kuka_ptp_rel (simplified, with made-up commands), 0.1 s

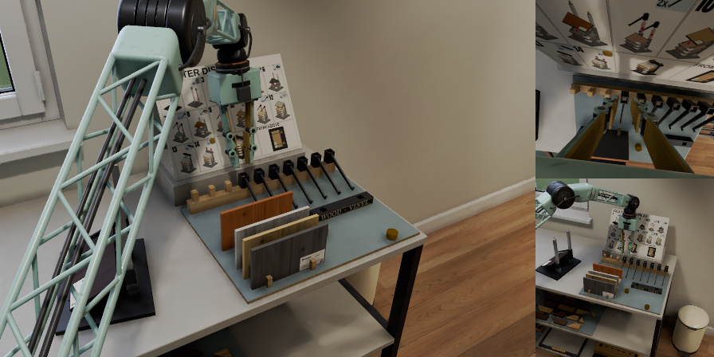R joints 39 56 55 -7 77 -37, 756 -650 136, -18 -1 -98, 0 -100 1, 31. Torso joints 43. Base. Camera -311 -94 809, 73 -44 -53, -50 -86 2

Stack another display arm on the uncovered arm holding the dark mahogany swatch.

PTP_REL {A1 0.05, A2 0.02, A3 1.02, A4 -0.05, A5 -1.07, A6 0.09}
